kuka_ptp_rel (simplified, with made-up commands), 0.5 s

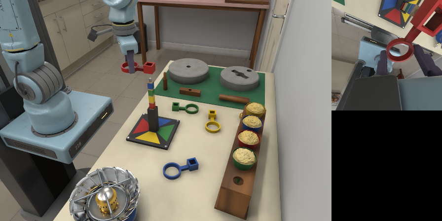R joints -2 -3 15 126 -17 68 -38, 352 95 253, -1 0 -100, 59 -81 -1, 52. Torso joints 469. Base. Camera 687 -497 568, -27 75 -61, 95 32 -3

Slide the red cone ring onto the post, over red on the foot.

PTP_REL {A1 -0.30, A2 4.04, A3 0.27, A4 4.98, A5 2.05, A6 -10.67, A7 4.62}
GRIP(47.6)
